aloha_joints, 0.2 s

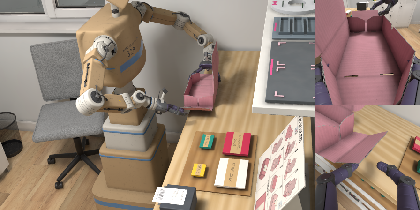R joints 36 75 -85 133 21 -32 133, 398 -254 60, 78 39 -48, 53 -82 20, 35, tips 0 -26 147, 0 26 147. L joints 62 39 -88 72 -23 46 133, 439 97 43, 1 -96 -29, -100 -1 0, 126, tips 0 83 141, 0 -79 143. Torso joints 454. Base. Camera 844 -1854 1140, -29 80 -53, 96 27 -11
[1.085, 0.687, -1.539, 1.265, -0.399, 0.795, 2.326, 1.00, 0.000, 0.083, 0.141, 0.000, -0.079, 0.143, 0.628, 1.306, -1.487, 2.327, 0.364, -0.561, 2.316, 0.28, 0.000, -0.026, 0.147, 0.000, 0.026, 0.147, 0.454, 0.000, 0.000, 0.000]

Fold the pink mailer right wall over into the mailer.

[1.088, 0.685, -1.543, 1.261, -0.403, 0.802, 2.323, 1.00, 0.000, 0.075, 0.144, 0.000, -0.066, 0.148, 0.868, 1.294, -1.383, 2.338, -0.069, -0.480, 2.432, 0.27, 0.000, -0.026, 0.146, 0.000, 0.026, 0.147, 0.454, 0.000, 0.000, 0.000]
